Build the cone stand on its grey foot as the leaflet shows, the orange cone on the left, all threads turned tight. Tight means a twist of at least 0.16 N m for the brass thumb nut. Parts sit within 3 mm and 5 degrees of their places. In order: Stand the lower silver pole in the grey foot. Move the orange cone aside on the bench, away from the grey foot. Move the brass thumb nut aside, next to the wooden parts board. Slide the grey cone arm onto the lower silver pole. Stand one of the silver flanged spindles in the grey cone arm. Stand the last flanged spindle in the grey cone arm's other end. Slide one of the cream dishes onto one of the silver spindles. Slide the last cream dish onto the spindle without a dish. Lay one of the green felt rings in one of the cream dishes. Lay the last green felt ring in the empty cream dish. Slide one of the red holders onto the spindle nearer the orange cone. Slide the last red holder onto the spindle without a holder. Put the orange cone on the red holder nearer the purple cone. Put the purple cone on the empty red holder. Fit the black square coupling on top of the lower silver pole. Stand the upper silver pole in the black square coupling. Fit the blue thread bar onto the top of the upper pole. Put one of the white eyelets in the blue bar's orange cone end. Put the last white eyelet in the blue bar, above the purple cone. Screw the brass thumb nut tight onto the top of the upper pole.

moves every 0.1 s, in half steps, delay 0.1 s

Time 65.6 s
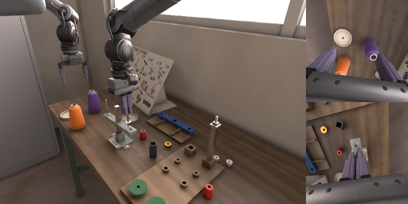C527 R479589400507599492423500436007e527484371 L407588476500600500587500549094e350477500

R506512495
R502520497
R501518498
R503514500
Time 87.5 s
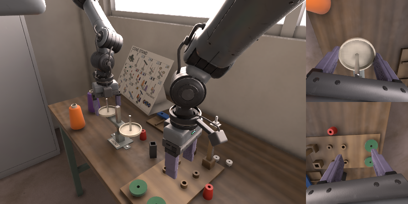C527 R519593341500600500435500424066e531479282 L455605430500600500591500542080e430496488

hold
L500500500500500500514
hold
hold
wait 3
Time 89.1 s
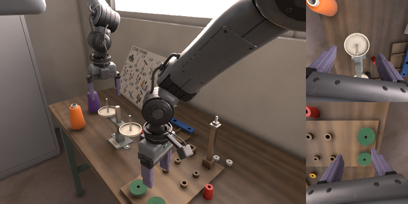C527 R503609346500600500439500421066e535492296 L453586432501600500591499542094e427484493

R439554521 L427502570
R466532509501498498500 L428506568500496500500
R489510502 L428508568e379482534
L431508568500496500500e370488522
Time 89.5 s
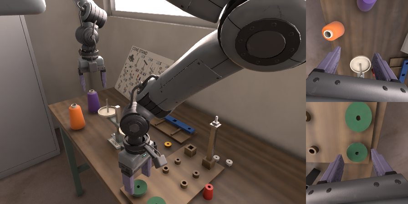C527 R490620351500600500442500419066e533503306 L436585448500600500589500545076e404481504

L431506568500496500500e354498510
L427506570500496500500e358492495
L427506570500496500500e364486485
L431504571500496500500e372486473
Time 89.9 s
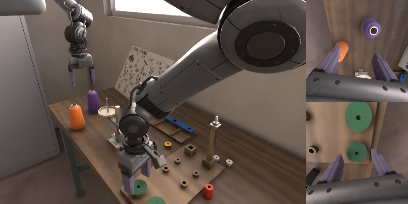C527 R490620351501600500442500419066e533503306 L420587463500600500588500547076e373479506

L435506566500496500500
L457504540
hold
hold
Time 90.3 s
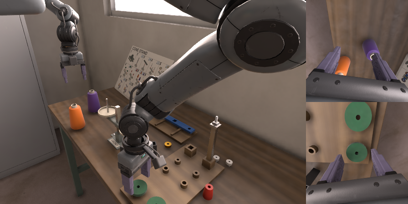C527 R490620351500600500442500419066e533503306 L407588476500600500587500549076e351476500

hold
R500508500
R502518501
R500522500
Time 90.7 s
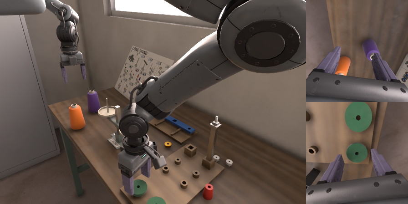C527 R491620351501600500442500419066e533503306 L407588476500600500587500549076e351476500

R500520500
R500512500
hold
hold
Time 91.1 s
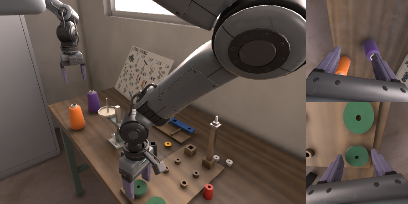C527 R491624351500600500442500419066e532506307 L407588476500600500587500549076e351476500

R500500500500498500460
R500500500500498500460e504496505
R500500500500500500460e504496505
hold
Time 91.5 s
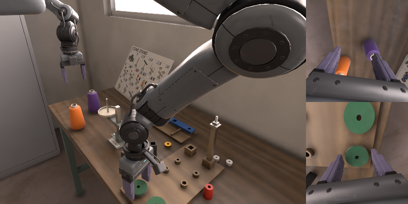C527 R491624351501600500442500418066e532505308 L407588476500600500587500549076e351476500

hold
R500500500500500500460
R500500500500500500490
R500500500500500500490
R500500500500500500490
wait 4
R500488500
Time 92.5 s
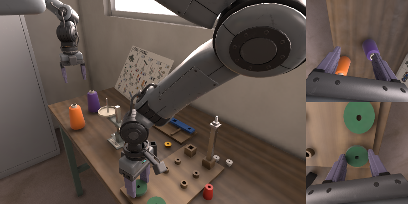C527 R491624351500600500442500418051e532505308 L407588476500600500587500549076e351476500

R498474506
R486456532
R470442560
R460438575e511504578
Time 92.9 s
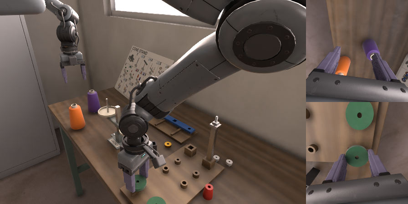C527 R489619353500600500442500418051e533504309 L407588476500600500587500549076e351476500

R461438578e507504593
R462438577e502502597
R460440575499500502500e494498601
R458444579e489492607
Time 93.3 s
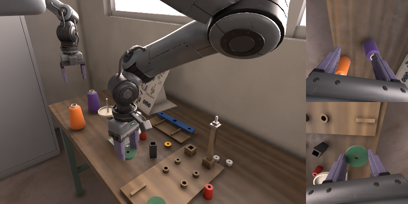C527 R481605370500600500442501418051e535504328 L407588476500600500587500549076e351476500

R458448581e486470625
R457450583e482446637
R457452583e473436628
R457454583e464436613
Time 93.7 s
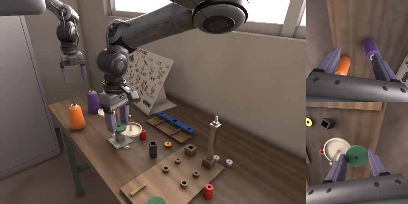C527 R471593388500600500442500418051e532498355 L407588476500600500587500549076e351476500

R458460586e455440602
R456470587e449458587
R454476591e443474575
R451480591e436468574
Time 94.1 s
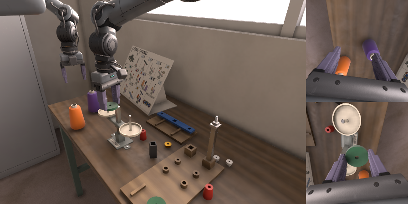C527 R462584407500600500442500418051e522485378 L407588476500600500587500549076e351476500

R453482592e434472568
R454498591
R458514581
R474526551 L500500500
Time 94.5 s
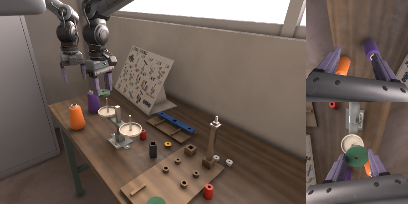C527 R451581428500600499442499418051e507481392 L407588476500600500587500549076e351476500

R492528517
R501518498
R502506497
hold
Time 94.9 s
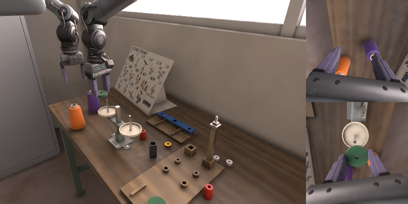C527 R448586434500600500442500418051e501485395 L407588476500600500587500549076e351476500

hold
R514500488
R530500477
R533500477
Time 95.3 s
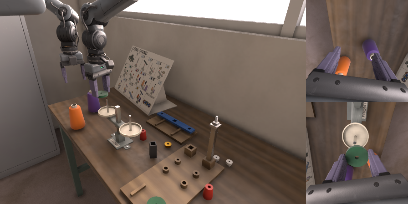C527 R449586433500600500442500418051e503485395 L407588476500600500587500549076e351476500

R522500484
R510504493
R504510498
R501512498
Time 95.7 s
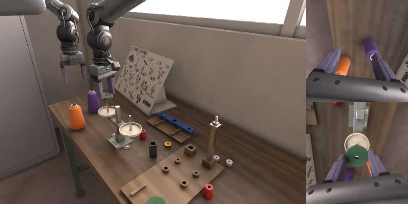C527 R454586430500600500442500418051e508484391 L407588476500600500587500549076e351476500

R498512499
R500520500
R500524500
R500514500
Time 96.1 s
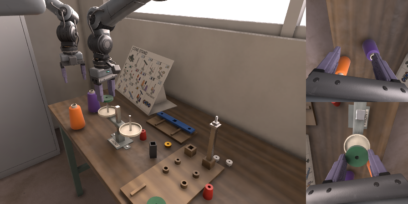C527 R454590430500600500442500418051e507487391 L407588476500600500587500549076e351476500

R500504500
hold
hold
R500518500
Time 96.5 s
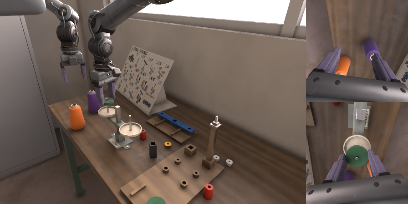C527 R454592430500600500442500418051e507488391 L407588476500600500587500549076e351476500

R500536500
R500544500
R499540502e490536493
R500528500e496536489
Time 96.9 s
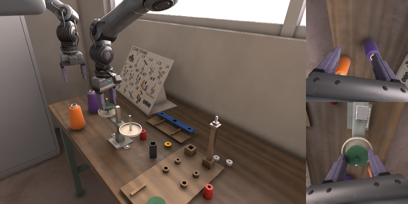C527 R454599430500600500442500418051e505492391 L407588476500600500587500549076e351476500

R500516500e499522492
Re499512494
R500500500
hold
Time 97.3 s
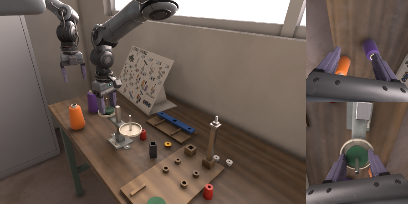C527 R454602430500600500442500418051e504497389 L407588476500600500587500549076e351476500

hold
R500500500500500500513
hold
hold
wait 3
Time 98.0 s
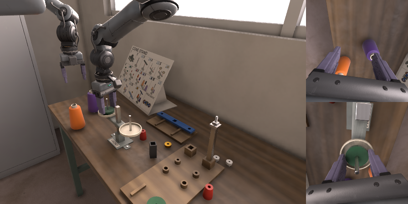C527 R454602430500600500442500418060e504497389 L407588476500600500587500549076e351476500

hold
hold
R500470500
R500440500
R502430501
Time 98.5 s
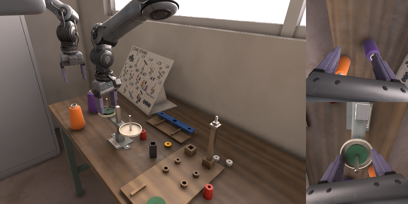C527 R454600430500600500442500418064e505496389 L407588476500600500587500549076e351476500

R502436494
R519452462
R539470429e557460465
R549490412e560456457
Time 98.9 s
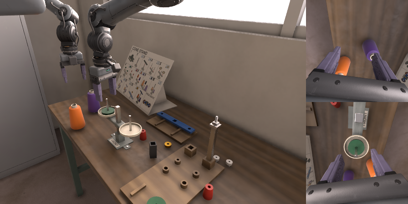C527 R456586426500600500442500418064e511489387 L407588476500600500587500549076e351476500

R549502409e558476446
R547506408e557492435
R548508406e556506422
R550506407e552508414
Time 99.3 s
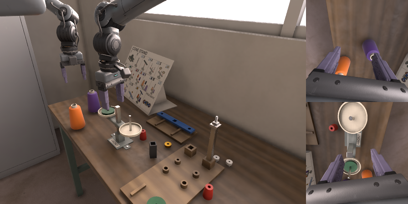C527 R467585406500600500442500418064e525483375 L407588476500600500587500549076e351476500

R547506408
R546514409
R545524414
R543538417
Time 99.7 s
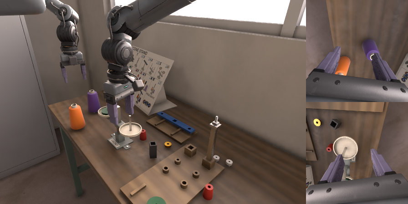C527 R478587386500600500442500418064e536484355 L407588476500600500587500549076e351476500

R542550421e519526392
R541556423e508544370
R542556421e494548355
R542554421e486530366
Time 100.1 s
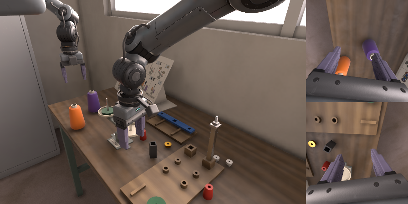C527 R487597368500600500442500418064e540490330 L407588476500600500587500549076e351476500

R542554421e477516377
R542554421e473508389
R540554420e467506397
R541554423
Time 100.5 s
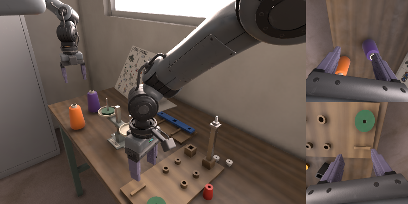C527 R496610350500600500442500419064e535495302 L407588476500600500587500549076e351476500

R539548429
R525528457
R508510486
hold
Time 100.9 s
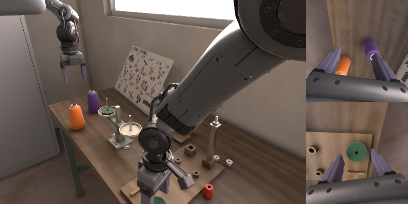C527 R504619336500600500442500418064e530495289 L407588476500600500587500549076e351476500

hold
R499508502
R499518502
R499522502
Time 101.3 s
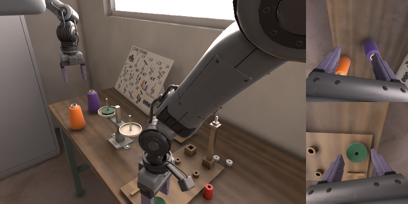C527 R504620336500600500442500418064e530495289 L407588476500600500587500549076e351476500

R499518502
R502510501
R500504500
hold
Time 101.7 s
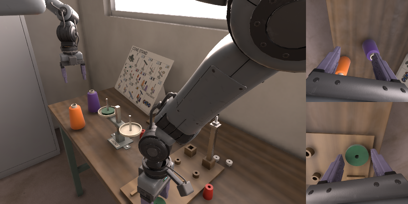C527 R504624336500600500442500418064e530498291 L407588476500600500587500549076e351476500

R500500500500502500460
R500500500500502500460
R501500498500500500460
hold
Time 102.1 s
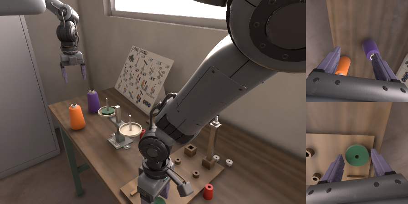C527 R504624336500600500441500419064e530498291 L407588476500600500587500549076e351476500

hold
R500500500500500500460
R500500500500500500490
R500500500500500500490
R500500500500500500490
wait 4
R500488500
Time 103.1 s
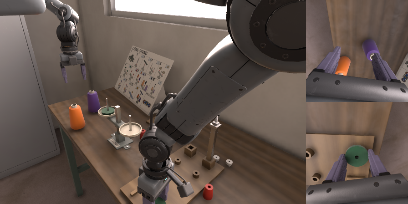C527 R504624336500600500442500419051e530498291 L407588476500600500587500549076e351476500

R496474505
R475460523
R451450545e511502526
R443448559e517508548
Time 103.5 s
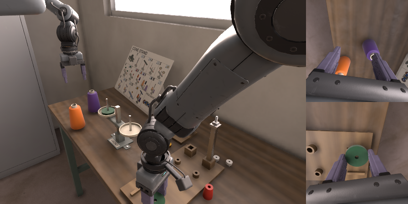C527 R502619338500600500442500419051e530496290 L408588476500600500587500549076e351476500

R444450563e518514562
R449450564
R452448567
R456448572
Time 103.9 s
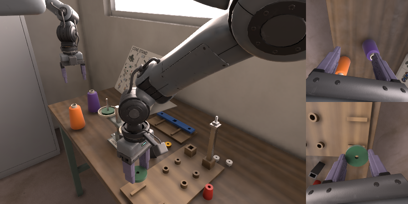C527 R489607352500600500442500419051e534499302 L407588476500600500587500549076e351476500

R460450575
R465450576e506504615
R469450577e505482626
R475450579e503452635
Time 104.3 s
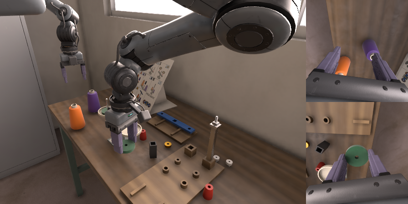C527 R480596368500600500442500419051e536502325 L407588476500600500587500549076e351476500

R480448580e499424634
R487448580e491424611
R490452580e484432591
R492478584e475452579
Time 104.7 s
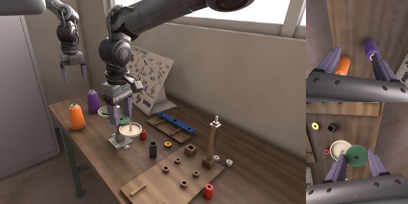C527 R476584386500600500442500419051e535488353 L407588476500600500587500549076e351476500

R497506583e473484559
R499524552
R499528514
R500518497
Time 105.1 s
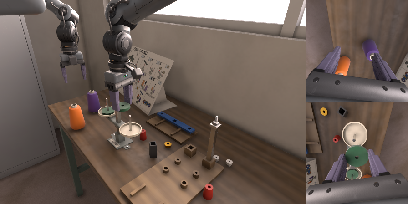C527 R475584402500600500442499419051e530483366 L407588476500600500587500549076e351476500

R501506498
hold
hold
R517500488
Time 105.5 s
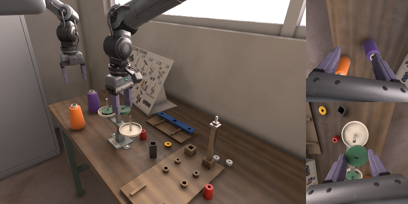C527 R475586402500600500442500419051e530485366 L407588476500600500587500549076e351476500

R533500477
R534498475
R523500483
R510506493
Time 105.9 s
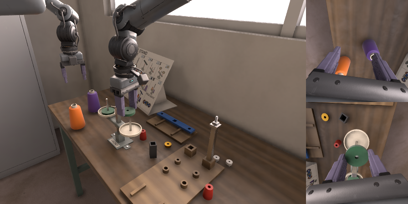C527 R480586398500600500442500419051e534483360 L408588476500600500587500549076e351476500

R502510497
R500512500
R500512500
R500518500
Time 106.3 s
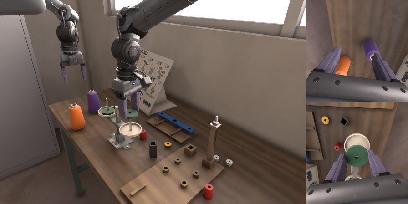C527 R481588397500600500442500419051e534484358 L407588476500600500587500549076e351476500

R500522500
R500516500
hold
R500500500
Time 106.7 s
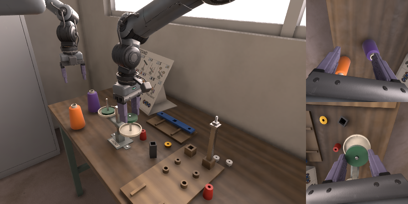C527 R481592397500600500442500419051e534487358 L407588476500600500587500549076e351476500

hold
R500502500
R500518500
R500534500e492516507
R499542502
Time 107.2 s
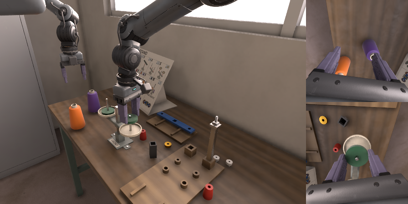C527 R481593397500600500442500419051e533488358 L407588476500600500587500549076e351476500

R500540500
R500528500
R500516500
hold
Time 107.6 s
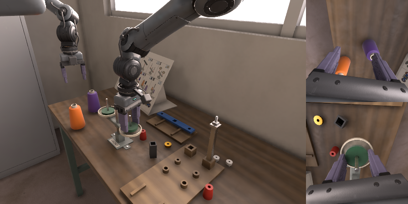C527 R481602397500600500442500419051e532493359 L407588476500600500587500549076e351476500

hold
hold
R500500500500500500513
hold
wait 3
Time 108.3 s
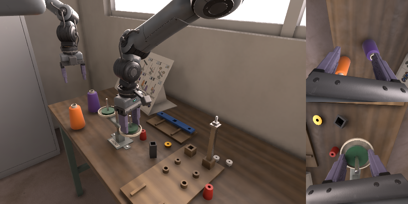C527 R481602397500600500442500419051e531493359 L407588476500600500587500549076e351476500

hold
hold
hold
R500470500
R500440500
